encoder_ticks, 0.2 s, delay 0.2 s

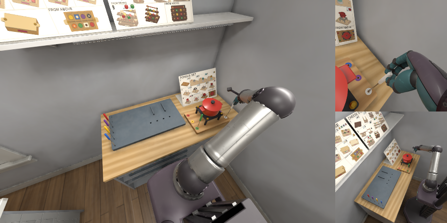R joints 79 49 22 78 -40 12 32, 376 -608 213, 15 -8 -99, 41 -90 14, 0, tips 14 39 123, 25 59 126, 6 49 124, -10 38 59, -22 40 52. Torso joints 809. Base. Camera 13 120 832, 60 -26 -76, -39 -92 0
2950,2607,2298,2937,1590,2188,2416,0,14,39,123,25,59,126,6,49,124,-10,38,59,-22,40,52,809,0,0,2048

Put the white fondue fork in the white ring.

2943,2619,2285,2938,1589,2165,2423,0,16,46,120,24,54,125,6,50,123,-10,38,58,-21,40,53,809,0,0,2048
